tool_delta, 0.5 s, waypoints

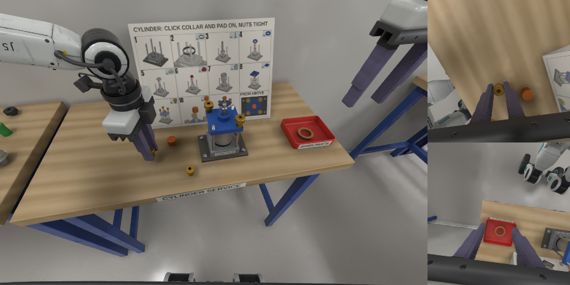R 326 227 313, 0 100 0, -98 0 -18, 62. L -173 383 286, 0 100 0, 11 0 99, 24. Base. Head 0 50. Camera 425, 0 77 64, 100 0 0

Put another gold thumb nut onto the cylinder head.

R500500500500500500499 L394521402500500488477 B500500500
